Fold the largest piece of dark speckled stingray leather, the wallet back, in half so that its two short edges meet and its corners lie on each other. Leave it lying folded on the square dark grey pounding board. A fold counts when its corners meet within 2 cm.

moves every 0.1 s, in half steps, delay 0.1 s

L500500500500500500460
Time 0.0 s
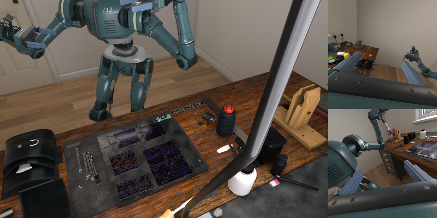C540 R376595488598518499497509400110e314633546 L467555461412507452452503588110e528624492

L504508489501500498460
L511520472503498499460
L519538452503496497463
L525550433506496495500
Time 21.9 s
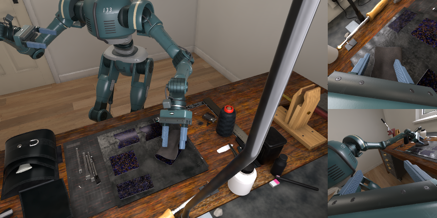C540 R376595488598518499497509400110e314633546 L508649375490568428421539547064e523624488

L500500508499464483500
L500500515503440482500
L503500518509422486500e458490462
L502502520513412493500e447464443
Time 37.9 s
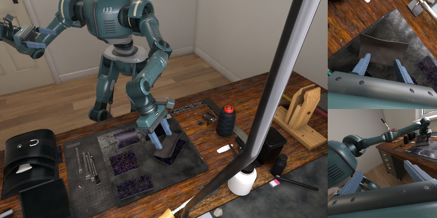C540 R376595488598518499497509400110e314633546 L501648382537591480452500412062e497602466

hold
hold
hold
hold
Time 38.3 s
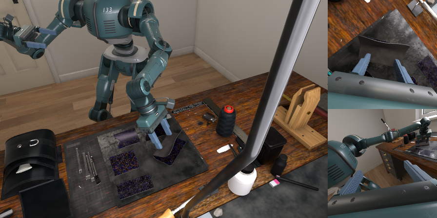C540 R376595488598518499497509400110e314633546 L501648382537591480452500412062e497602466

hold
L513480493495500490500
L525462487490500480500
L538460480485500474500
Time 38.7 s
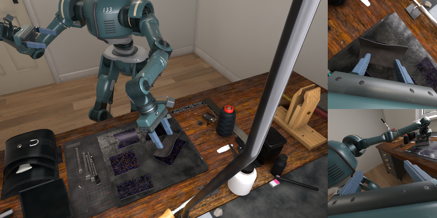C540 R376595488598518499497509400110e314633546 L502646382539590479452501412062e497602466

L543476478487500475500
L538498478490500478500
L529518482492500485500
L523534488494500492500
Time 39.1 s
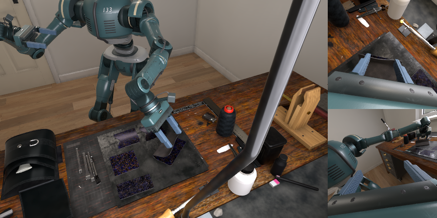C540 R376595488598518499497509400110e314633546 L510642377555579471452501412062e497601466

L519542491
L513544493
L508542494
L503540497
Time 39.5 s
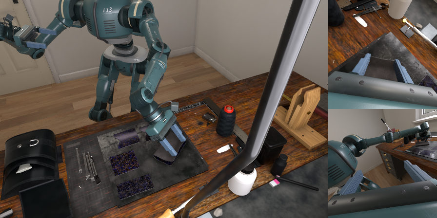C540 R376595488598518499497509400110e314633546 L514650375557577470453501412062e495604466

L503536499
L501522498
hold
hold
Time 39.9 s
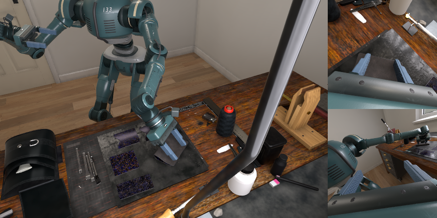C540 R376595488598518499497509400110e314633546 L514654375557576470452500412062e493605466

L495514503
L489516507
L477516512
L468516515
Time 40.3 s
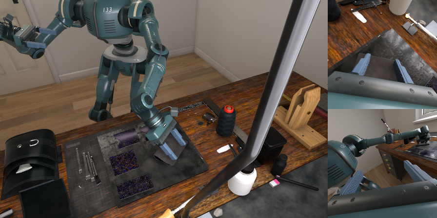C540 R376595488598518499497509400110e314633546 L514654376558576469452500412062e494606466

L465516518
L465516518505500506500
L465516518506500508500e508500500
L468516515505500510500
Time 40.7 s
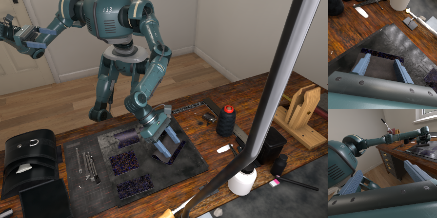C540 R376595488598518499497509400110e314633546 L508654379557576470452501412062e497608467

L476516511
hold
hold
hold
L484516505
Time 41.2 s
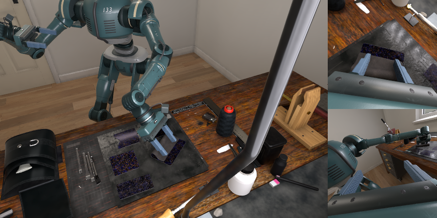C540 R376595488598518499497509400110e314633546 L506654380556577470453500412062e498607467

L477516507505500506500
L474516509
L472516510504500508500
L474516509
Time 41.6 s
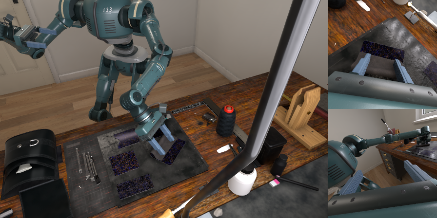C540 R376595488598518499497509400110e314633546 L503655381555578471453501412061e498607467

L478516510
hold
L486516504
hold
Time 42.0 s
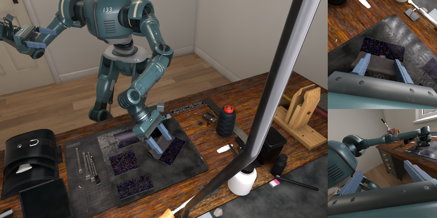C540 R376595488598518499497509400110e314633546 L501655382555579471453500412061e499607468

hold
L501514496
L511512491
L524512482502502501500
L534512479501500498500
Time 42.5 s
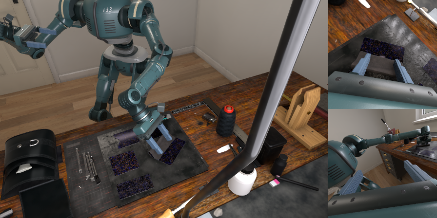C540 R376595488598517499497509400110e314633546 L502654382554579471453500412062e498607467

L538512480499500497500
L538512480499500497500
L535512484
L528508486
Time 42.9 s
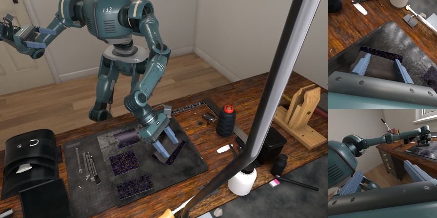C540 R376595488598517499497509400110e314633546 L507654378555578470452500412062e495606466

L517496493
L504482499503500503500
L493466508504500508500
L481454513507500513500
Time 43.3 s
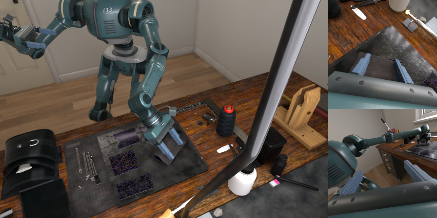C540 R376595488598518499497509400110e314633546 L511653376555578471452501412062e494604466

L474456517507500517500
L467462519509500518500
L476476516507500513500
hold
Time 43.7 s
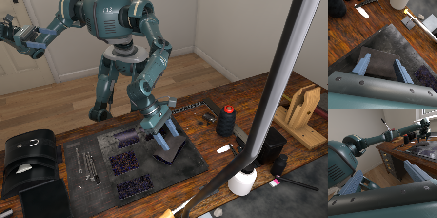C540 R376595488598518499497509400110e314633546 L506645379546585475452500412062e497600466

hold
hold
hold
hold
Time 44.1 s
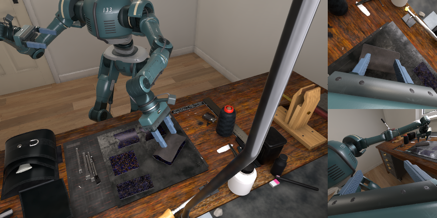C540 R376595488598518499497509400110e314633546 L505643380544587476452500412062e498600466

L487512507505500506500
L476524511508500513500
L477532512508500513500
L487536507505500510500
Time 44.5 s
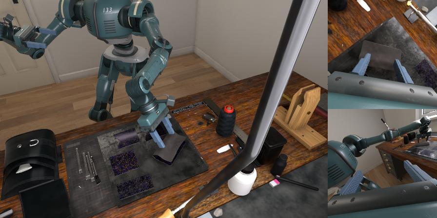C540 R376595488598518499497509400110e314633546 L503646381541589479452501412062e497600466

L495548503
L497558501501500503500
L499546502
L500520500
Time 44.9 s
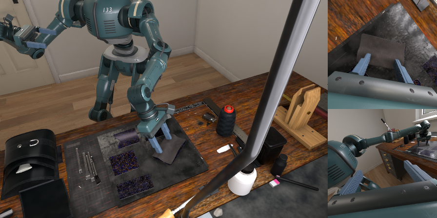C540 R376595488598518499497509400110e314633546 L501653382536591481452501412062e496604466

L500492500
L501464503
L508458513
L514472521
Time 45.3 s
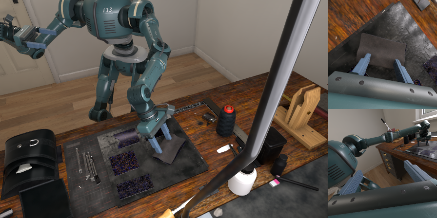C540 R376595488598518499497509400110e314633546 L501652382536591482452501412062e496603466

L515498519
L507518511
L501538504
L499550502
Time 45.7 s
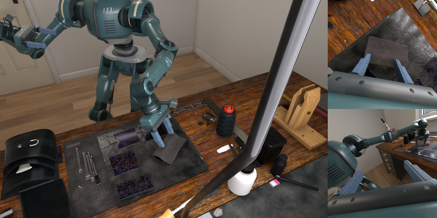C540 R376595488598518499497509400110e314633546 L503650386536591481452501412062e503603468

L500540500
L503520499
L503492499
L503464499
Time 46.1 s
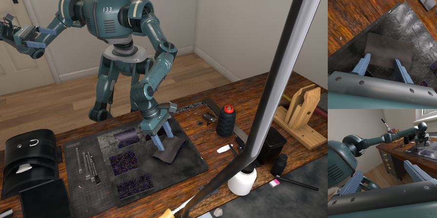C540 R376595489598517499497509400110e314633546 L502655386536591481452500412061e503606469

L502454494
L498464493
L497484495
hold
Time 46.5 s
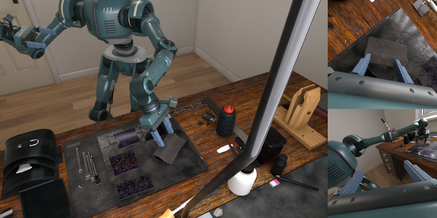C540 R376595488598518499497509400110e314633546 L503648385536591481452501412062e502602468

hold
hold
L499480504494500500500
L497458510489500503500
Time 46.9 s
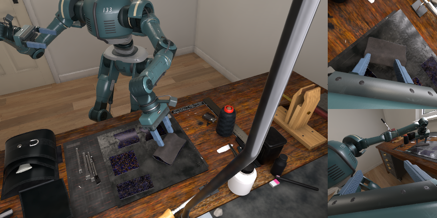C540 R376595488598518499497509400110e314633546 L502647385536591481452501412062e502602468

L498438520480500504500
L495430528471498506500
L496426539466498508500
L496428545463498509500
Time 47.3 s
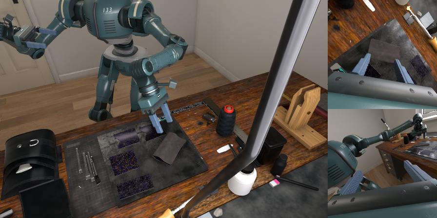C540 R376595488598518499498509400110e314633546 L501634390534588466453484413062e514601473

L498438546466498508500
L499452542468496507500
L501470532475496507500
L502482521482498505500
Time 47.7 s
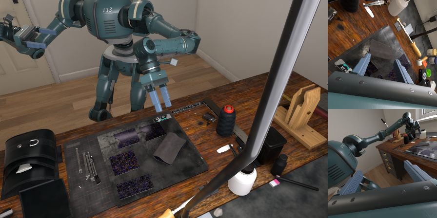C540 R376595488598518499498509400110e314633546 L501622399530579446456461419062e529600483

L501492509
L499496502
hold
hold
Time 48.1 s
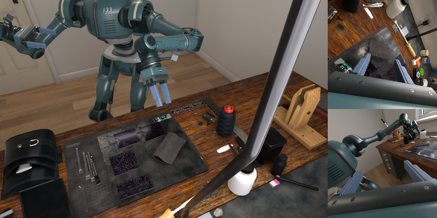C540 R376595488598518499498509400110e314633546 L501621401529576442457456421062e533599487

hold
hold
hold
hold
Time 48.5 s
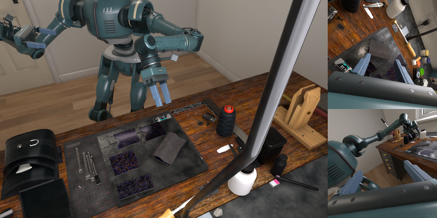C540 R376595488598518499497509400110e314633546 L501621401529576442457457421062e533599487

hold
hold
hold
hold
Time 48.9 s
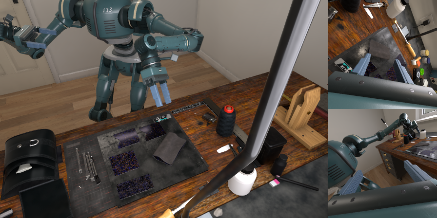C540 R376595488598518499497509400110e314633546 L501621401529576442457457421062e533599487

done
